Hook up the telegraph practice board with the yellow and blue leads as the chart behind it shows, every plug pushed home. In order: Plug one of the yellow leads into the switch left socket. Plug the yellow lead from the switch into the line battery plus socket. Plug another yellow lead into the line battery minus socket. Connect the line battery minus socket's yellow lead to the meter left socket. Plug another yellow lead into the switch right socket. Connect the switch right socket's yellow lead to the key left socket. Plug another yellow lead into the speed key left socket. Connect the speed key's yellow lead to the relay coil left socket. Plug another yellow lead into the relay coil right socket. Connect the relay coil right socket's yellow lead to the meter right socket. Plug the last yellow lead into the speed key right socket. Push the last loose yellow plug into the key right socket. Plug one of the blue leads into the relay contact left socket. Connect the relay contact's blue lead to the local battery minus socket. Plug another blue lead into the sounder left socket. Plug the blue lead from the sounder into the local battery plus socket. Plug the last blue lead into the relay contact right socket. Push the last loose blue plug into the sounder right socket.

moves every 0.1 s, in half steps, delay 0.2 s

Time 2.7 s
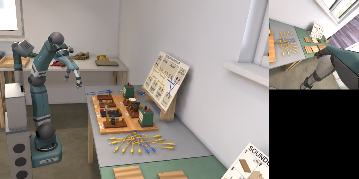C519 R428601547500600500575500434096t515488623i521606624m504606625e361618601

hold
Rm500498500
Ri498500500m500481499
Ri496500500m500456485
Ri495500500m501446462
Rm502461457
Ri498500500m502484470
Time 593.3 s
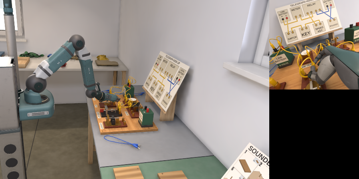C519 R476672671520555581597500476002t517533606i518557608m506543573e417561620

Rt503521487i505481487m500500497
Ri504481487m500500497
Rm500500497
hold
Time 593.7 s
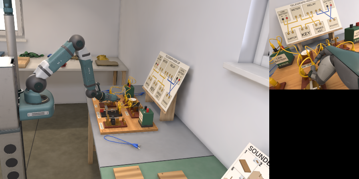C519 R476672671520555581597500476001t518535606i518558608m506543569e417561620

Rm500500497
Rt503523485i505478484m500500497
R500504500t503523484i505478483
R500506500t503524484i505477483m500501498
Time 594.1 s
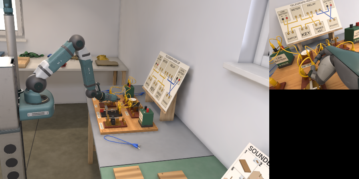C519 R476672671520555581597500476000t518535606i519558608m506543565e417561620

R500508500t503524483
R500512500
R499516498
R499518498
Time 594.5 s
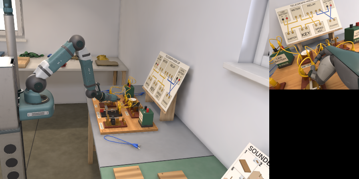C519 R476672671520554581597500476001t518535607i519557608m506544563e418561620

R497520499
R497522499
R497524499
R496524497t500522486m500501500
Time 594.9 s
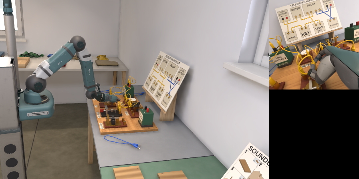C519 R476673671521554582597499476000t521537605i519557608m506544563e419563621

hold
hold
hold
R497522499
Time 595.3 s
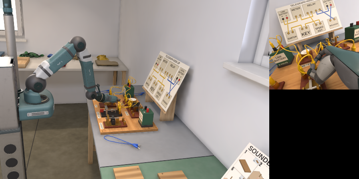C519 R477674672521554582597498476000t522537604i519557608m506545563e419564622

R496524500
R496526502
R496528502
hold
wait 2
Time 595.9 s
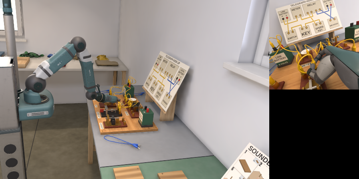C519 R477674672521554582597498476000t523537603i519557608m506545563e420564622

R496512502
R496502500
hold
R498504501501500502500
hold
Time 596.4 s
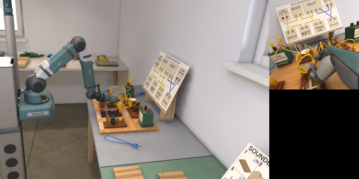C519 R476674672520555581597499476000t522537604i519557608m506545563e419563621

hold
R502500499500500500500
hold
R500502500
hold
Rt500514493i503485491
Rt500502499i501497499
Rt500498500i500501500
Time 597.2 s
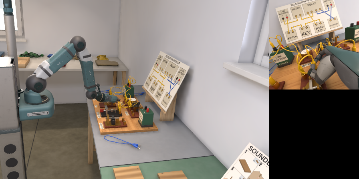C519 R476674672520554581597499476000t521537604i519557608m506545563e419563621

Rt500496500i500503500
R501502502t500496501i499503499
hold
Rt499500500i499503500m500500501
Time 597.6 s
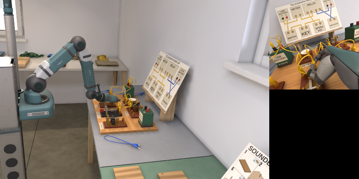C519 R476674672520554581597499476003t521534604i519559609m506545563e419563621

Rt498501500i500502500m500499505
Rt497500501m500498507
Rm500499507
R499498498504502500500m500500506
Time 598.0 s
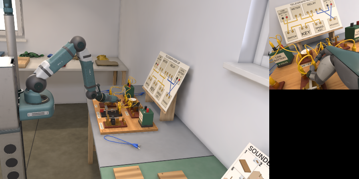C519 R477674672520554581597499476006t520532605i518562608m506545565e419563621

R497494499512504498500
R496490497519506494500
R499486498524506494500m500500501
R501484497524506494500t499500500m500500501
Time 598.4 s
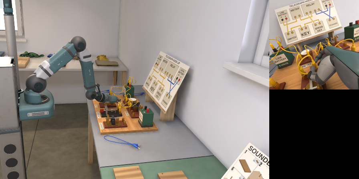C519 R476673672522551583597500475007t518532606i518563608m506544573e419564622

R501484497524506494500
R501486497521504493500
hold
hold
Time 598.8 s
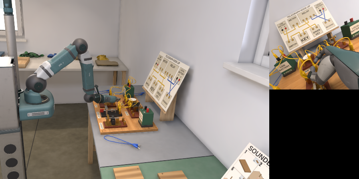C519 R477669671528534590596500471007t518532606i518563608m506543574e422567623

hold
Rt500503500i500496500
Rt500505500i500495500
Ri500495500
Ri501494500
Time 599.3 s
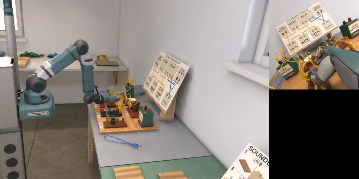C519 R477668671529529591595500470006t517532606i518562608m506544574e423569624

Ri501494500
Rt500501500i501494499
Rt500499499i500497498
Rt501511493i502488492m500500498
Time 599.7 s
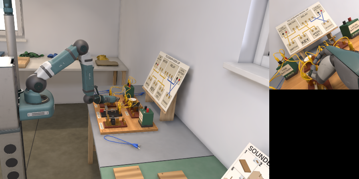C519 R477668671529529591595500470000t517537606i519555609m506544574e423569624

Rt503520487i504481486m500500497
Rt504523484i505478482m500500497
Rt503521487i504481485m500500497
Rt502518490i503484489m500500497
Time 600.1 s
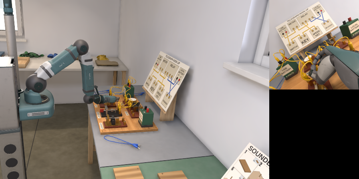C519 R477668671529529591595500470000t518537605i520552607m506544572e423569624

R499500498t502514493i503487492m500500497
Rt501512494i502489493m500500497
Rt502513493i503488492m500500497
Rt502516491i503485489m500500497
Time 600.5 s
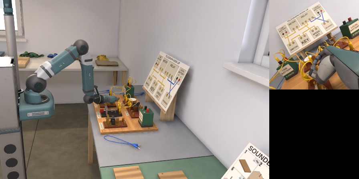C519 R477668671529529591595500470000t517537606i519552608m506544568e423569624

R500504500t503519488i504482486m500500497
R500510500t503521486i505480484
R500514500t504523484i505479482m500501498
R500518500t503524483i505478481
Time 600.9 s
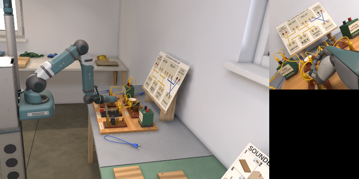C519 R477668671529529591595500470000t518537606i519552608m507544564e423569624

R498522501
R497524499t503524484
R500524500
R497524499
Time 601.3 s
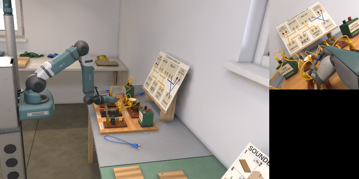C519 R477670672529529591595499470000t519538605i519552608m507545563e424570625

R497526499499500503500
hold
hold
R499516498
R498508496
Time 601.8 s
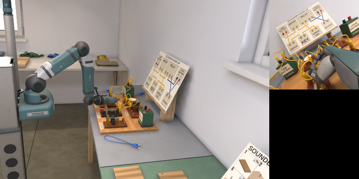C519 R477670672529528592595499470000t519538605i520552608m507545563e424571625

R501502497
R499498498
R499496498
R499494498
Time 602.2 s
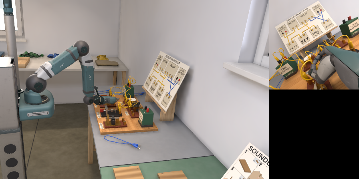C519 R477670672529529591595500470000t519538605i519552608m507545563e423570624

hold
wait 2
Rt502517489i504485487m500500503
Rt500503497i500500496m500499506
Rt499492500i498512499m500498507
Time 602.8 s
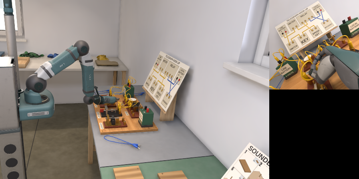C519 R477669671529529591595500470000t518538606i519552608m507545563e423570624

Rt499489501i498513499m500499508
Rt500489502i498512501
Rt500495501i499504501m500501503
Rt500499500m500501502
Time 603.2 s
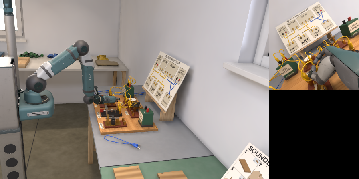C519 R477669671529529591595500470005t517532606i518562607m507543571e423569624

Rt500501500i500499500
hold
R499498498t500501500
R495486487500502500500
R492470473500504500500
R492448461497506499500
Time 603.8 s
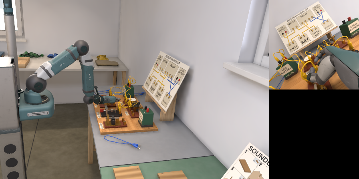C519 R476669671529529591595500470012t517528607i517566608m507544575e423569624

R496430455492506498500
R508430443480506493500
R519440435466506489500
R524458432459504488500
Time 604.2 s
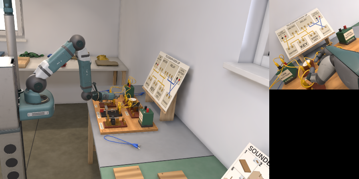C519 R475658663532532589594498466012t517528607i517566608m507544575e417559617

R524472432455502488500
R523482430453502489500
R524488428451500490500
R526492427450500491500
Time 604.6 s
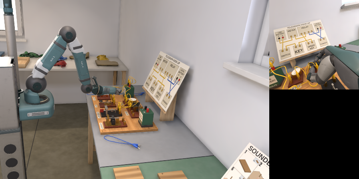C519 R480649648539552576592480467012t517528607i517566608m507544575e407547604

R528496426451500493500
R530500425452498496500
R529504423452498496500
R528506421452496499500
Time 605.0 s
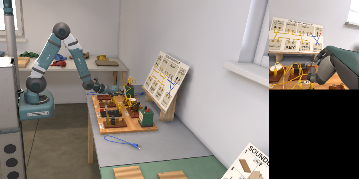C519 R486648632543574552590463478012t517528607i517566608m507544575e401542596

R529508420453496501500
R529512420453494501500
R530516417454494503500
R531518415455492504500
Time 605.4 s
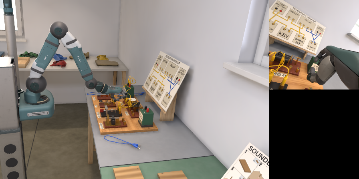C519 R492650615543587524590457495012t517528607i517566608m507544575e400541591

R531520415455492506500
R530524413456492508500
R532526412456490508500
R531530410457490510500
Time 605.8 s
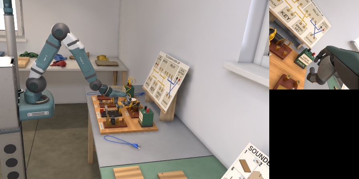C519 R498654596539592495591462515012t517528607i517566608m507544575e404543587

R533532409460490510500
R532534408463490511500
R532536405463490511500
R534540404466490512500
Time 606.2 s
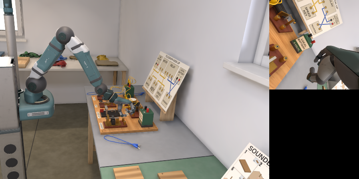C519 R505661576534589469591476532012t517528607i517566608m507544575e411547582

R532542405470492512500
R528540414480498509500
R522536427489502504500
R516528446494504501500
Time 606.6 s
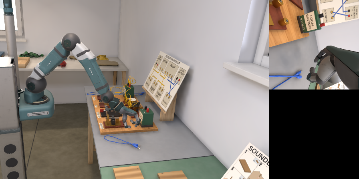C519 R513669555529581450590494543012t517528607i517566608m507544575e421555575

R512518464498506501500
R508510477
R504506486
R502504492499502498500
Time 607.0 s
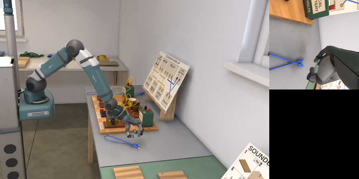C519 R517675543526579445591498541012t517528607i517566608m507544575e426561570

hold
hold
R500500500500500500500
hold
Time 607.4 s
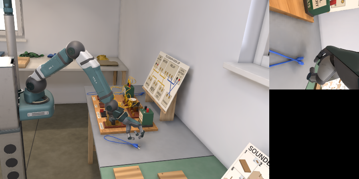C519 R517677541526579445592498540012t517528607i517566608m507544575e427563569

hold
R498516501t500497500i500502500
R499536503
R501550502i500502500
R500552500
R500538500
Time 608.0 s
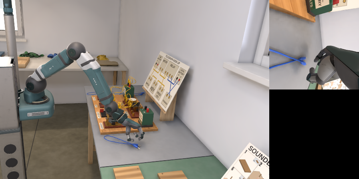C519 R517680541526579445592498540014t517526607i517567608m507544575e429565568

R501522502
R499514503
R500510500
hold
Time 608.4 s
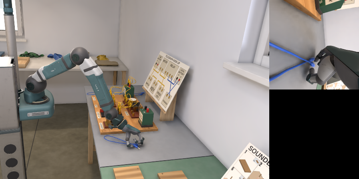C519 R517689541526579445592498540016t517526607i517568608m507544575e434571567

hold
Rt501505500i501495500
hold
Ri499500500
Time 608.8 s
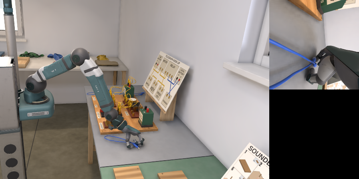C519 R517690541526579445592498540016t517526606i517568608m507544575e434571567

Ri499502500
hold
Rt501502500i500501500
Rt501503500
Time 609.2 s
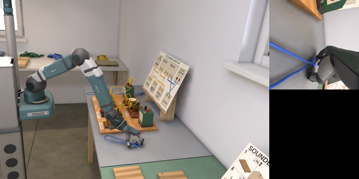C519 R517690541526579445592498540010t517530606i517567608m507544575e434571567

hold
hold
Rt501501499i501496498m500500499
Rt501510495i502487494m500500497
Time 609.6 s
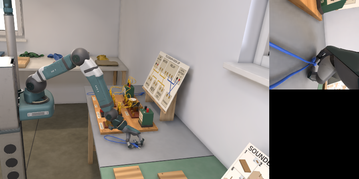C519 R517690541526579445592498540008t517532606i517567608m507544575e434571567

Rt503519490i504480489
Rt503518490i504483491m500500497
Rt501513494i502487494m500500497
Rt501508497i502491497m500500497
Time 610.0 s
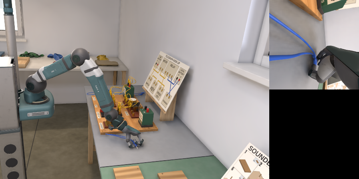C519 R517690541526579445592498540000t518538603i519559605m507544572e434571567

Rt500504498i501494498m500500497
Rt500502499i501495498m500500497
Rt500501499i500497498m500500497
Rt500501500i500498499m500500497
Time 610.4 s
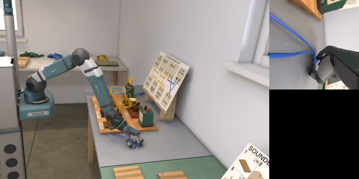C519 R517690541526579445592498540000t518538604i518560606m507544568e434571567

Rt501500500i500499500m500500497
Rt500502500i500497500
Rm500501498
hold
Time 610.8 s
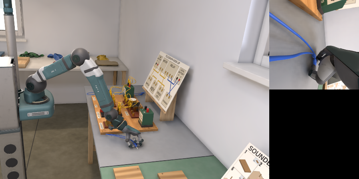C519 R517690541526579445592498540001t518537605i518560606m507544564e434571567

Rt500502500i500498500m500501500
R500500500t500501500i500499500m500500501
R500498500t500499500i500501500m500499501
Rm500499500
